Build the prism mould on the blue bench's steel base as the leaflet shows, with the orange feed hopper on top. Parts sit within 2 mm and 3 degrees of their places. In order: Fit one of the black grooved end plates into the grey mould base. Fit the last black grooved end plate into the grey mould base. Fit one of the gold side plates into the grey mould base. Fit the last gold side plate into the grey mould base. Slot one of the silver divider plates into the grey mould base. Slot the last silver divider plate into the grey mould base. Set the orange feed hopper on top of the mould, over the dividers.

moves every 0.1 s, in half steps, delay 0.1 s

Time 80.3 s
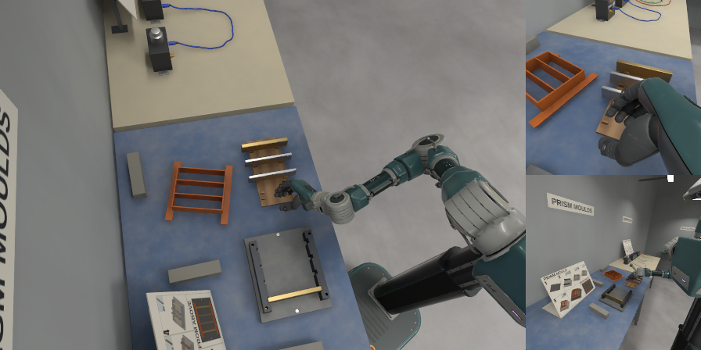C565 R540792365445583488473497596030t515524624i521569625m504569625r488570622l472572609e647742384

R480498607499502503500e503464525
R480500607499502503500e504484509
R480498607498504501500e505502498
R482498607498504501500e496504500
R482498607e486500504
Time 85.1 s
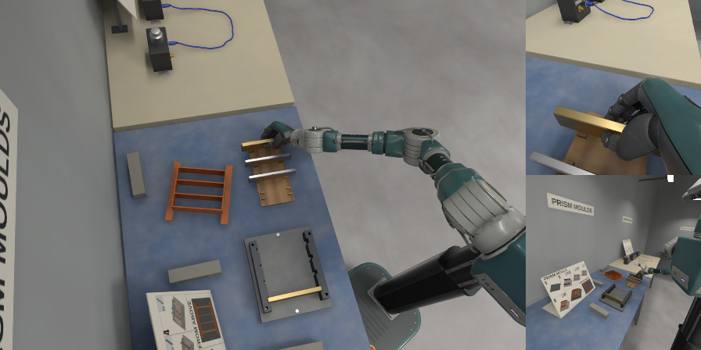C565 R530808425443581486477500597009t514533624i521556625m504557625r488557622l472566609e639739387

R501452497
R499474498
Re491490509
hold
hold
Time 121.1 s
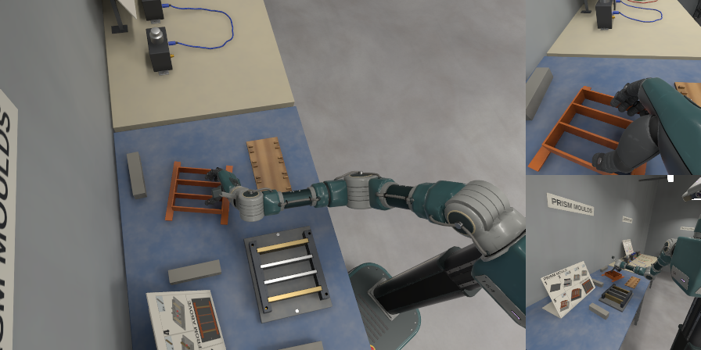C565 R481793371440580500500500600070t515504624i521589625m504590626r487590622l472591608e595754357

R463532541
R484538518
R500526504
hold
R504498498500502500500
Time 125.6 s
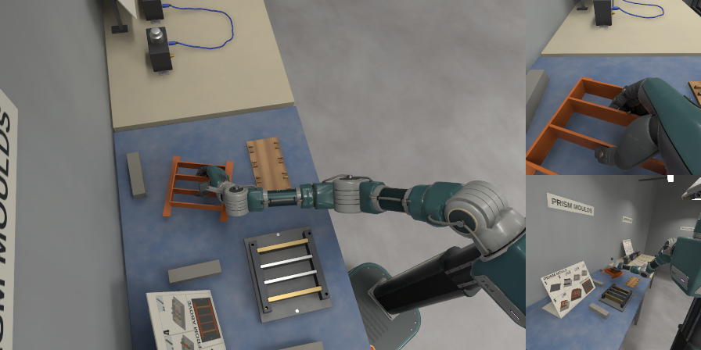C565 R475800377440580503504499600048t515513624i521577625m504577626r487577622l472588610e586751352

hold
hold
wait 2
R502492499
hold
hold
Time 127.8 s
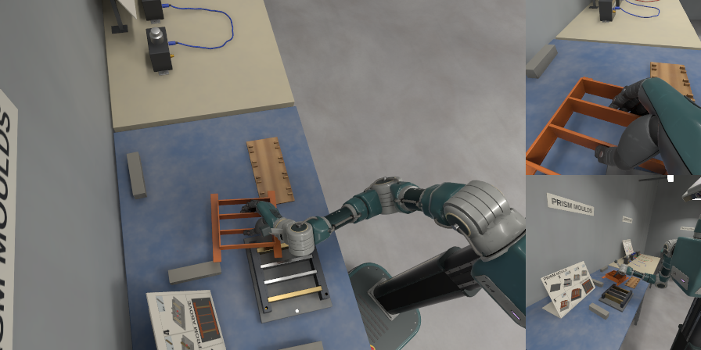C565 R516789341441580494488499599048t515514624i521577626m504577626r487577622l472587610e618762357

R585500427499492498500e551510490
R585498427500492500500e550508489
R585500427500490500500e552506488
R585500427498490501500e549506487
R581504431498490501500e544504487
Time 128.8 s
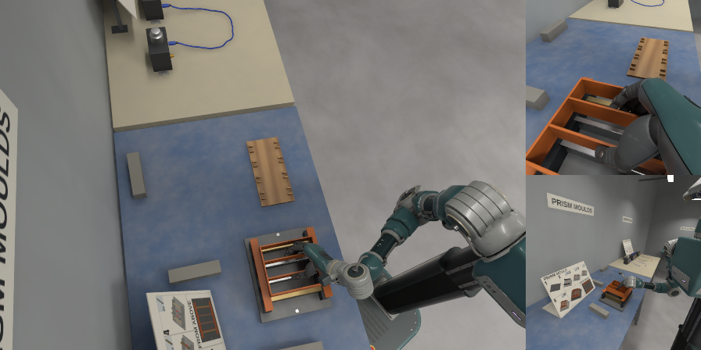C565 R549793312442580486475499597048t515514624i521577626m504577626r487577622l472587610e641766351

hold
hold
hold
R502498499
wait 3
R502506499
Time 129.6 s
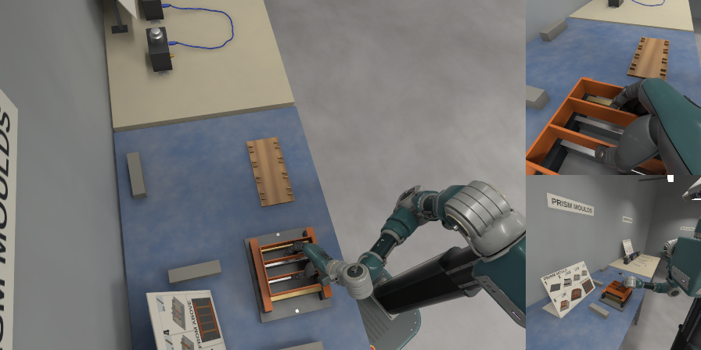C565 R548793312442581486475499597048t515514624i521577626m504577626r487577622l472587610e641766351

R502514499502500499500t500527494m501492498r500496499
R504516498
R504510498
R504508500
R503508501
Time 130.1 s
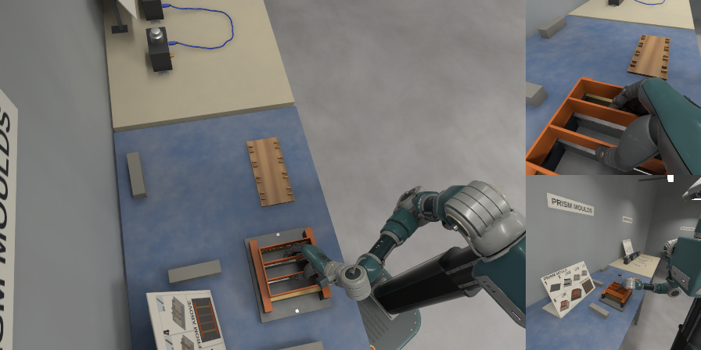C565 R548797312443581487475498597048t514514624i521577626m504577626r487577622l472587610e641766351

R502512499
R504514498
R504510498
hold
hold
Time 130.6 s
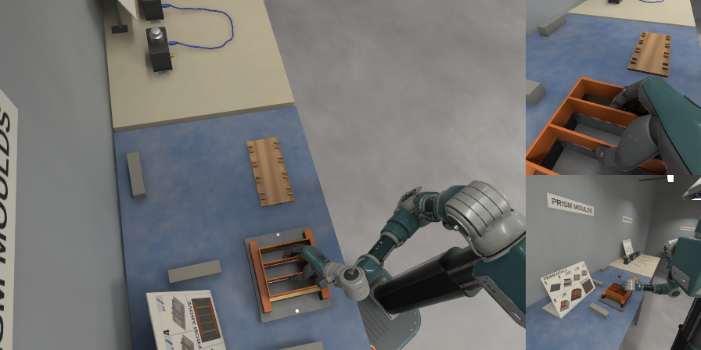C565 R548800312442581487475498597048t515514624i521577626m504577626r487577622l472587610e642766350

R502504499t500520497i499489498m500494499r501497500
Rt500507500i500496500m500498500r500499500
Rt500499500i500501500m500501500r500501500l500501500
Rt500499500i500502500r500501500l501500500
Rt500499500i500502500m500502500r500502500l500501500
Rt500499500i500502500m500503500r500503500l500502499
Rt499496500i500505500m500506500r500506500l499506498
Rt499491500i500510500m500510500r500511500l500508497
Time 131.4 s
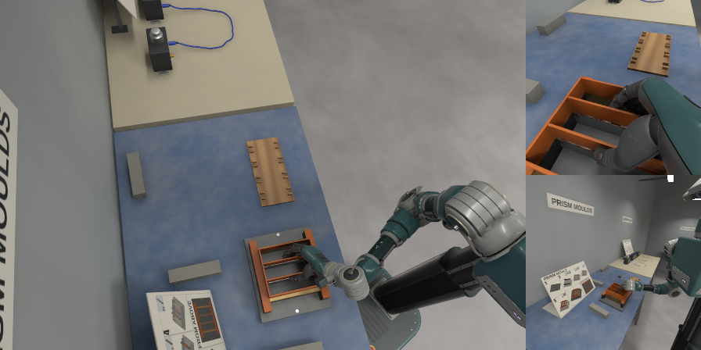C565 R548800312443581487475499597055t516510624i521580626m504580626r488580622l473590609e642766351

Rt499493500r500509500l500509496
Rt500497500l499507497
Rl499503499
Rt500501500l499500500
Rt500501500l500497501
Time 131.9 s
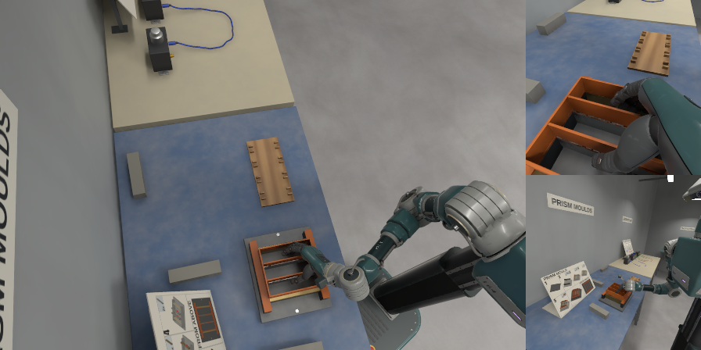C565 R548801312443581487475499597071t515504625i521589626m504589626r488590622l472599605e642766351

Rl500496502
Rl500497502
R502496499l500496502
R502474499l500496501
R504450498e490500507
R505424498e483500506
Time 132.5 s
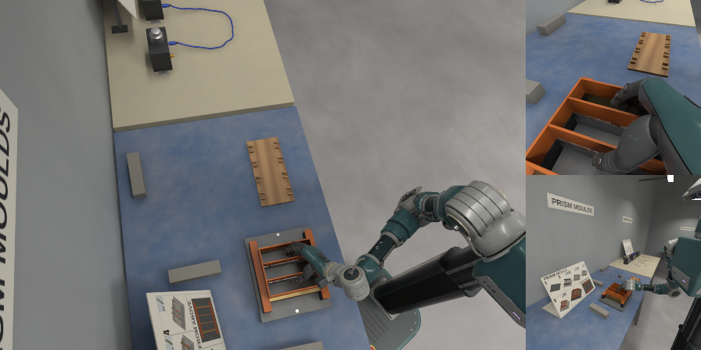C565 R548799312443581487475499597070t515504625i521589626m504589626r488590622l472592608e642766350

R510410498t500496500i500504500m500504500r500504500l500504499e483502501
R521406497t500491500i500509500m500509500r500509500l500508497e488502497
R533414496t500486499i500514499m500514499r500513500l500510495e493502494
R533434496t500488498i500512498m500513499r500512500l500508496e499502492
R528456494e511504484
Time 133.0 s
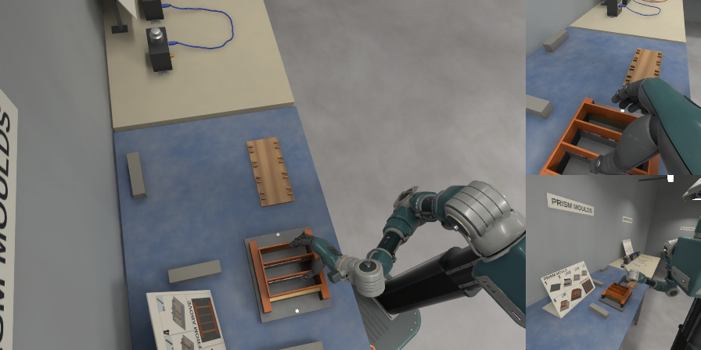C565 R552776311443581487475499597089t515495624i521600626m504599626r488599622l473597606e639766351

R515478495m500503500l499505497e511504486
R505492498e506502493
hold
hold
hold
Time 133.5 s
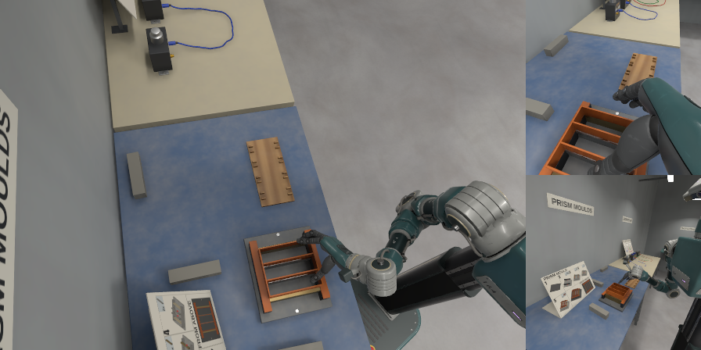C565 R556770311443581487475499597096t515488623i521602625m504606625r487606622l472602604e640767348

hold
hold
hold
hold
hold
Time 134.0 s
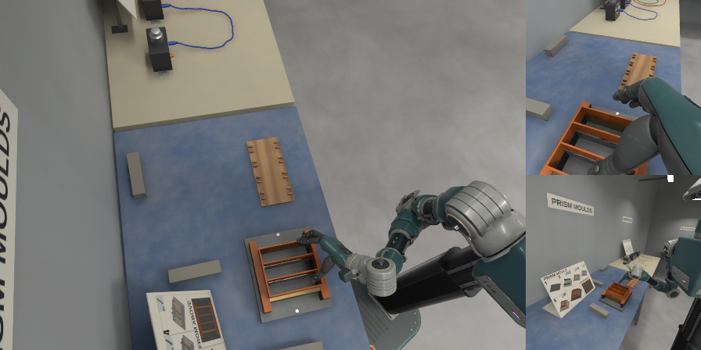C565 R556771311443581487475499597096t515488623i521602625m504606625r487606622l472602604e640767348

hold
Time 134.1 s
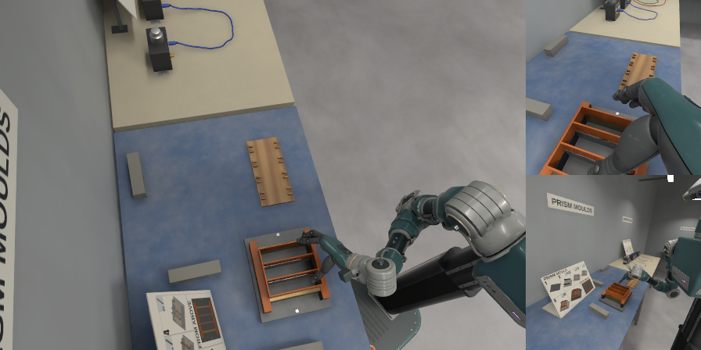C565 R556771311443581487475499597096t515488623i521602625m504606625r487606622l472602604e640767348

hold
hold
hold
hold
hold
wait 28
done
